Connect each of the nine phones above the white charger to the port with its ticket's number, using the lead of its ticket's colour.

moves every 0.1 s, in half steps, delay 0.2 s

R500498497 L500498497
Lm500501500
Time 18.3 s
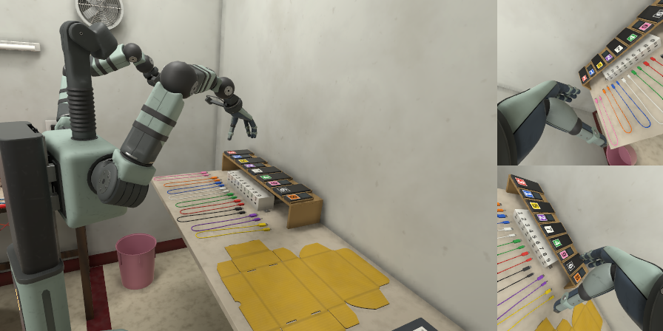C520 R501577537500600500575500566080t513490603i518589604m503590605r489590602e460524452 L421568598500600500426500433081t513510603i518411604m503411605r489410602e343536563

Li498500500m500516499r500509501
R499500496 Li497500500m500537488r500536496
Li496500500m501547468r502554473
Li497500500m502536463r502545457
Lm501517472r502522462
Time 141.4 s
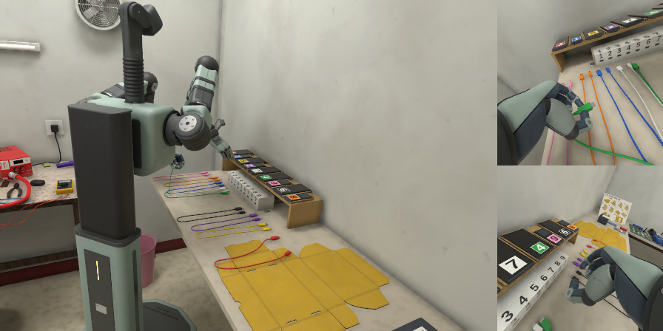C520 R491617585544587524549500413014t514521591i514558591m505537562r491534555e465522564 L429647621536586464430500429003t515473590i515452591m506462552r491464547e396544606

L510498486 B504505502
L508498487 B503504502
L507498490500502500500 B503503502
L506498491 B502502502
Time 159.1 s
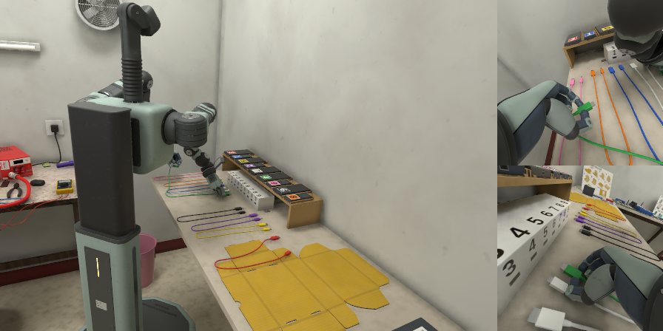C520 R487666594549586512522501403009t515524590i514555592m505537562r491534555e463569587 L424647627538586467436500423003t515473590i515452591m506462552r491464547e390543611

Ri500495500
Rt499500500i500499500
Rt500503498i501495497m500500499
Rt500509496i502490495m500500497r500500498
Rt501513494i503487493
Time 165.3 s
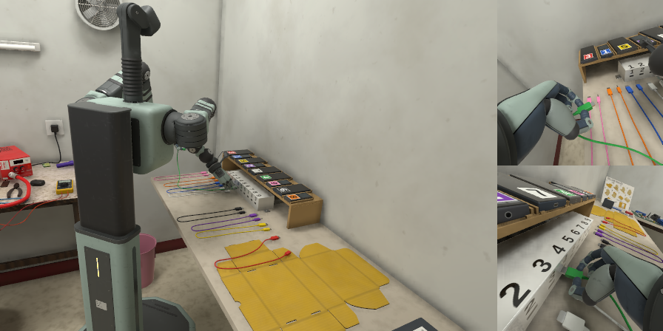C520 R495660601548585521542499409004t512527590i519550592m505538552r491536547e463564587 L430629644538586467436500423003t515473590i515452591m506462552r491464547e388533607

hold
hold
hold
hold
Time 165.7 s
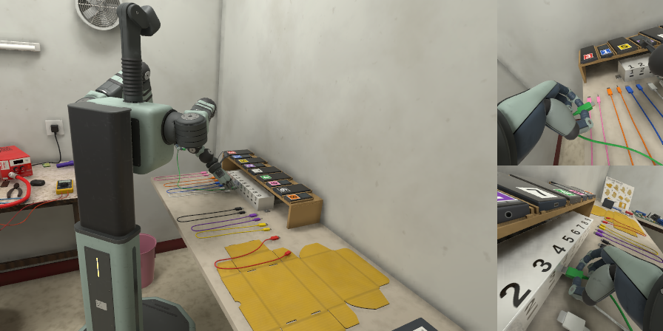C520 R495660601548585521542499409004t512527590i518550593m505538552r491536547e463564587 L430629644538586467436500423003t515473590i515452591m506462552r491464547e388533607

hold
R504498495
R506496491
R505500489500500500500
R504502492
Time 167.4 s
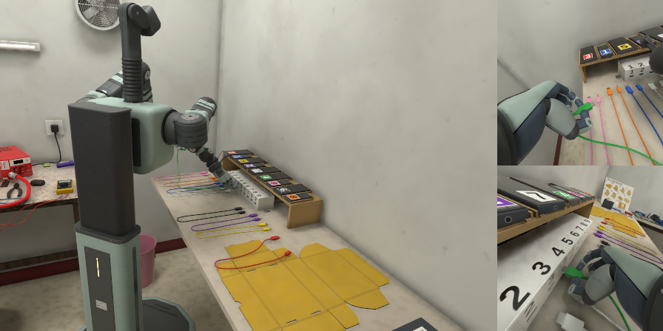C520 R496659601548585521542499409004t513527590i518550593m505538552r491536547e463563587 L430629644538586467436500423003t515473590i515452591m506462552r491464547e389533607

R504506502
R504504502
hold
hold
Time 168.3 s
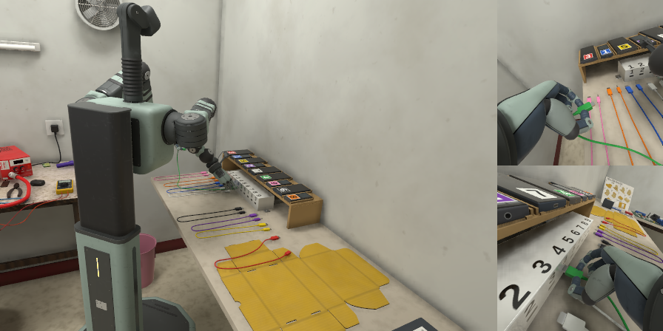C520 R496660601548585521542499409004t513527590i518550593m505538552r491536547e463564587 L430629644538586467436500423003t515473590i515452591m506462552r491464547e388533607

R508498504499504498500t505526482i504475479
R508498504491504494500
R509498506504504502500
R510500503519504509500t506527481
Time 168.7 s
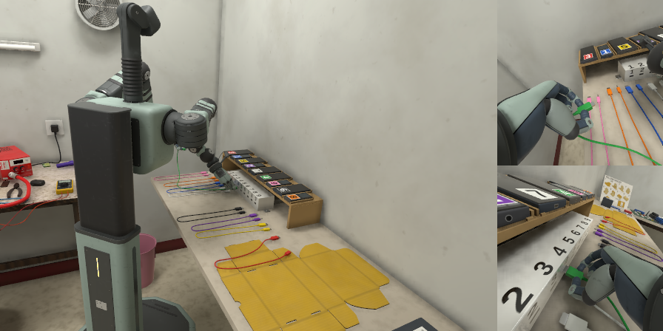C520 R496659601549585520540498408004t512527591i515551593m505538553r491536547e463564587 L430629644538586467436500423003t515473590i515452591m506462552r491464547e388533607

R512500504507504503500
R512498504491506494500
R512498506502504499500
R512500506517504507500
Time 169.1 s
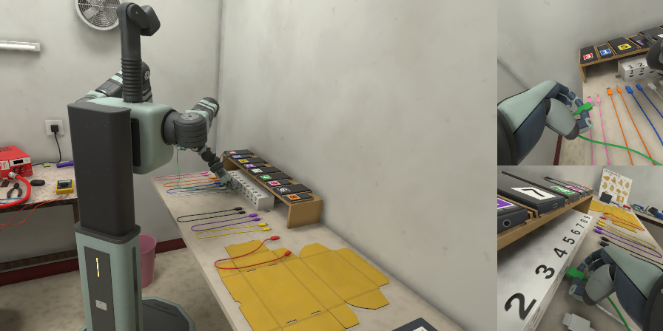C520 R497659601548585520536502407004t511527591i515551593m505538553r491536547e466563586 L430629643538586467436500423003t515473590i515452591m506462552r491464547e388533607

R515498507507504503500
R515498507488504494500
R509500506494502495500
R505500504507500503500
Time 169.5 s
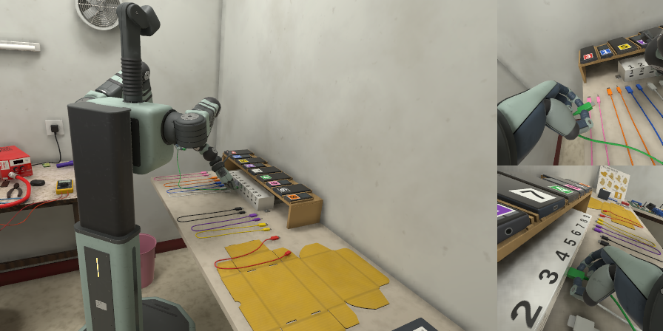C520 R498659602549585520533504406004t510528590i515551593m505538553r491536547e467563586 L430629643538586467436500423003t515473590i515452591m506462552r491464547e388533607

R503500500507494503500
R499500498500492500500
R497500500497494500500
hold
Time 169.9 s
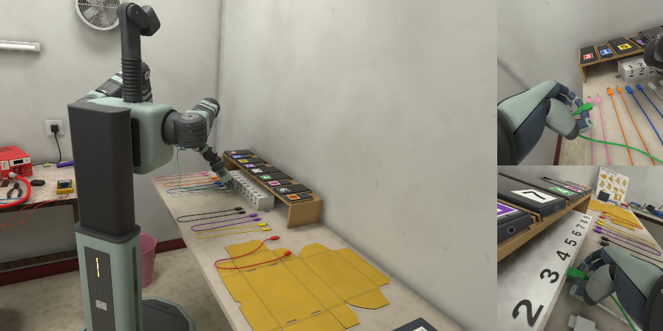C520 R498659602549585521534504406004t511528590i515551593m505538553r491536547e466564586 L430629644538586467436500423003t515473590i515452591m506462552r491464547e389533607

hold
Rt506520487i504478484
Rt502508497i501491496
Rt500499500i500501500
hold
R500500500i500501500
Rt500498500i500501500
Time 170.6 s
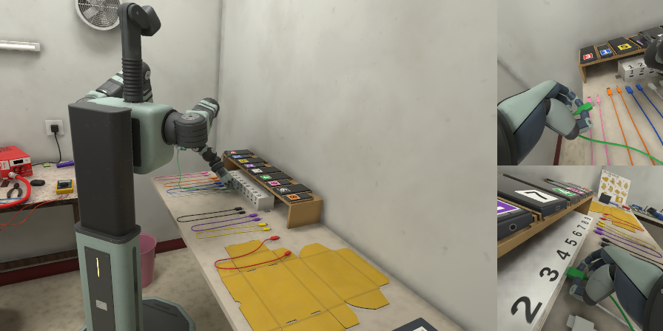C520 R498659602549585521536502407004t511528590i515552593m505538553r491536547e466564586 L430629644538586467436500423003t515473590i515452591m506462552r491464547e389533607

Rt500496500i500502500 Lt499494497i501505498
Rt501495500i499505499m500499503r500499502
Rt502497500i499504498m500499506r500499504
Rt502499500i499502498m500499506r500499504
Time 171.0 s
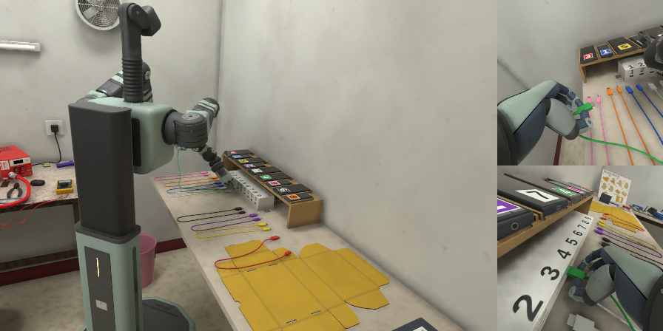C520 R498659602548585521536503407009t511525590i515555593m505538553r491536547e466564587 L430629644538586467436500423003t515473590i515452592m506462552r491464547e389533607

R498496497t502500500i500499499m500500505r500499505
R491484491m500500504r500499504
R482470488t501500500r500499504
R469456480
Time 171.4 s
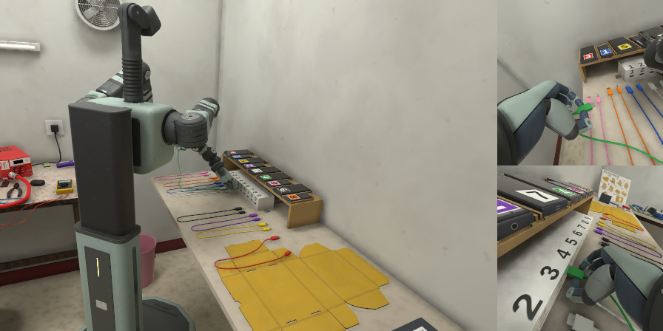C520 R498659602548585521536503407011t513523590i514558591m505536559r491535552e466564586 L430629644538586467436500423003t514473590i515452592m506462552r491464547e388533607

R456446475500498500500
R453444474500490500500
R458446478500480500500 L499498498500498500500
R469450487498470501500 L499496498500484500500
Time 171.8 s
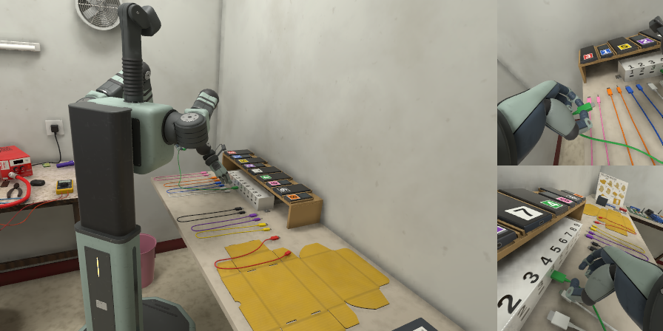C520 R490649598548585522538503407011t514523590i515556591m505536562r491534555e465555585 L430629644538586467436500423003t514473590i515452592m506462552r491464547e388533607

R479452498498466501500t500498500i499502500 L499494496500470500500
R489456512498464501500 L498494494501464502500e508474480
R500460524499464498500 L498492494501462502500e502472479
R510464532499464498500 L499492496500462500500e496474481
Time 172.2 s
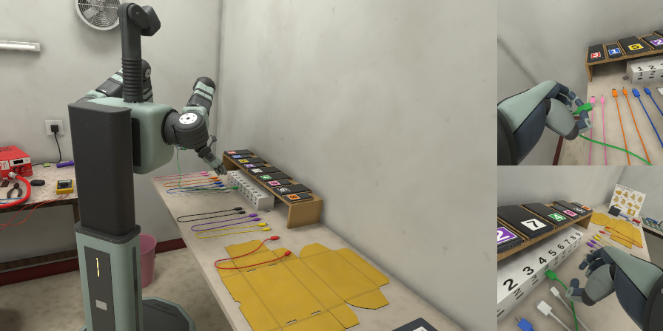C520 R483639597543585531555502417011t514522590i514557591m505536562r491534555e461543582 L430629644542586472445499416003t514473590i515452592m506462552r491464547e390531604

R516470537498464501500 L499494496500464500500e501478480
R520474539498466501500 L498494494501464502500e502480479
R522476538500464500500 L500494493501464502500t501495498i501506497e508482477
R525476539500464500500 L499492496501462502500e508486480
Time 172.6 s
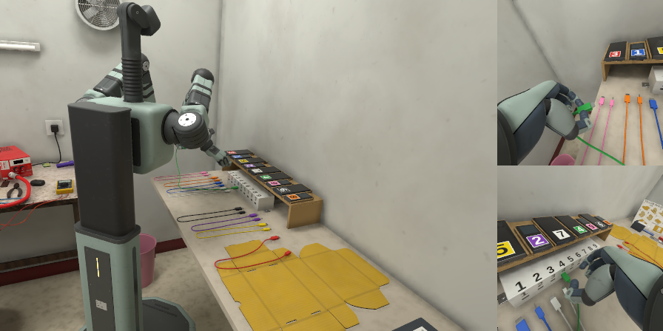C520 R485631606531586541578501438014t514521590i514558592m505536562r491534555e460535578 L430627644549586486474499403003t514473590i515452592m506462552r491464547e390525600

R523478540500464500500 L499492496501462502500e505488487
R523478540500464500500 L499494496500462500500e504494492
R521478541500464500500 L498494497500462500500e505500497
R521478541500464500500 L498492497501464502500e507504500
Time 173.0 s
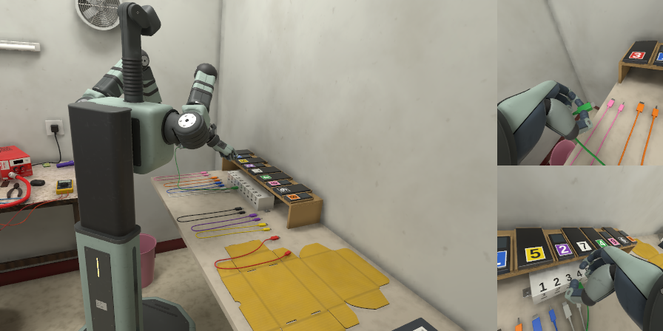C520 R490626615519586548592501461014t514521590i514558592m505536562r491534555e463529575 L430626643550587501502500400003t514473590i515452592m506462552r491464547e391521595

R521478541498464501500 L498492497501464502500e517506496
R523478540498464501500 L499494496501462502500e520512498
R523478540500464500500 L501494494501462502500e515516507
R521478541500464500500 L499492496500462500500e515518507
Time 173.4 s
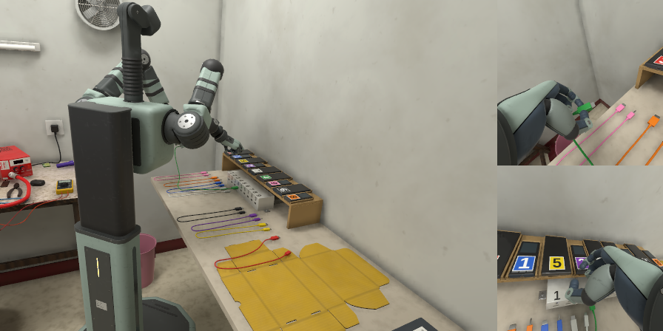C520 R494621625505586550599501488014t514521590i514558592m505536562r491534555e469525571 L430625643548587514530499404003t514473590i515452592m506462552r491464547e392521594

R521478541500464500500 L498492497500462500500e516518506
R519480538500466500500 L498488497501466502500e515518507
R517480535500472500500 L498482494501470502500e513510498
R511488519499482498500 L495470493500482500500
